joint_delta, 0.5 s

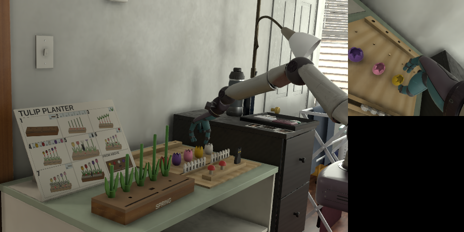R joints 29 64 22 50 -7 33 -21, 770 -203 86, 0 0 -100, 100 2 0, 46, tips 15 16 124, 24 77 125, 6 77 125, -10 40 66, -21 39 60. Torso joints 613. Base. Camera -197 1248 495, 60 -78 -17, -79 -61 5

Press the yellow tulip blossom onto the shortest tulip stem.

R500507498501499490498500t500500500i500500500m500500500r500500500l500500500 B500500500
